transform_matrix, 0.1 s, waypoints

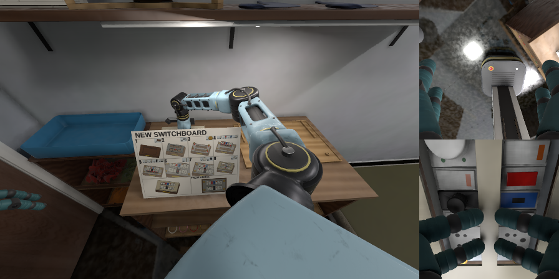R 531 -445 71, 0 0 -100, 62 -78 0, 9, tips 19 -12 108, 19 13 109, -19 13 108, -19 -13 108. L 523 142 271, 0 0 -100, 0 -100 0, 112, tips 19 66 131, 19 -66 131, -19 -66 131, -19 66 131. Base. Head -54 46. Camera 102 -67 624, 40 -57 -72, -81 -58 0
right matrix: 0.783 0.622 -0.004 0.531 0.622 -0.783 -0.001 -0.445 -0.004 -0.001 -1.000 0.071; gripper: 0.009; thumb: 0.019 -0.012 0.108; index: 0.019 0.013 0.109; middle: -0.019 0.013 0.108; ring: -0.019 -0.013 0.108
left matrix: 1.000 0.000 -0.002 0.523 0.000 -1.000 0.002 0.142 -0.002 -0.002 -1.000 0.271; gripper: 0.112; thumb: 0.019 0.066 0.131; index: 0.019 -0.066 0.131; middle: -0.019 -0.066 0.131; ring: -0.019 0.066 0.131
base: 0.000 0.000 0.000
head: -0.949 0.799

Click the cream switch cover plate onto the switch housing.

right matrix: 0.784 0.620 0.007 0.531 0.620 -0.784 -0.009 -0.445 0.000 0.011 -1.000 0.061; gripper: 0.000; thumb: 0.019 -0.005 0.103; index: 0.019 0.002 0.101; middle: -0.019 0.002 0.101; ring: -0.019 -0.003 0.101
left matrix: 1.000 0.000 -0.001 0.523 0.000 -1.000 0.000 0.142 -0.001 0.000 -1.000 0.271
base: 0.000 0.000 -0.001
head: -0.946 0.799
